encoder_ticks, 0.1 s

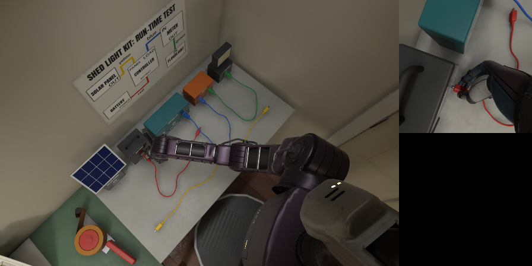R joints 18 9 -20 73 11 -74 145, 519 -115 43, 56 49 -67, -33 -61 -72, 8, tips 12 27 104, 21 47 106, 5 49 105, -9 36 47, -18 35 43. Torso joints 879. Base. Camera 227 45 1075, 14 -30 -94, -91 -41 0
2253,2146,1824,2882,2172,1211,3701,8,12,27,104,21,47,106,5,49,105,-9,36,47,-18,35,43,879,0,0,2048

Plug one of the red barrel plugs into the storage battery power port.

2266,2143,1825,2865,2173,1216,3697,0,18,55,91,17,32,99,4,38,99,-9,36,47,-18,35,43,879,0,0,2048
